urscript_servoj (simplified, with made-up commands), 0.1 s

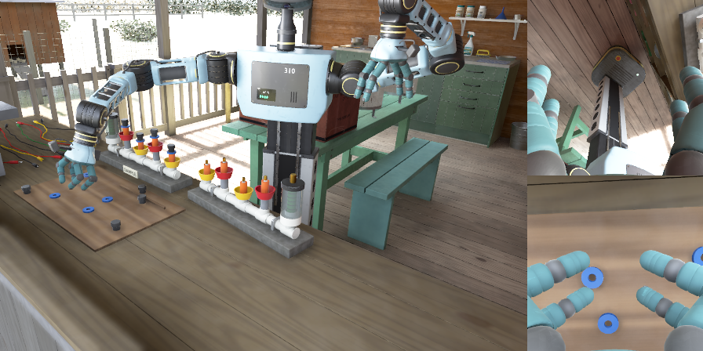R joints 81 66 -92 79 -108 60 -47, 588 -471 955, 37 -16 -91, -41 -91 0, 38, tips 19 -27 112, 19 27 111, -19 27 112, -19 -27 112. L joints 161 72 -125 110 -59 115 -11, 349 339 1254, 0 0 -100, 64 -77 0, 112, tips 19 66 131, 19 -66 131, -19 -66 131, -19 66 131. Torso joints 750. Base. Camera 1413 355 1465, -88 -27 -40, -31 95 3
right: servoj([1.4181, 1.1494, -1.6129, 1.3726, -1.8827, 1.0526, -0.8247])
right: rq_move(169)
right: set_thumb([0.019, -0.027, 0.112])
right: set_index([0.019, 0.027, 0.111])
right: set_middle([-0.019, 0.027, 0.112])
right: set_ring([-0.019, -0.027, 0.112])
left: servoj([2.8133, 1.2547, -2.1756, 1.9230, -1.0307, 2.0018, -0.1983])
left: rq_move(0)
left: set_thumb([0.019, 0.066, 0.131])
left: set_index([0.019, -0.066, 0.131])
left: set_middle([-0.019, -0.066, 0.131])
left: set_ring([-0.019, 0.066, 0.131])
set_torso([0.750])
set_base([0.000, 0.000, 0.0000])

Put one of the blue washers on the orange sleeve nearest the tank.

right: servoj([1.3768, 1.1524, -1.6108, 1.1563, -1.7744, 1.0057, -0.9756])
right: rq_move(168)
right: set_thumb([0.019, -0.026, 0.112])
right: set_ring([-0.019, -0.027, 0.111])
set_base([0.000, 0.000, 0.0001])
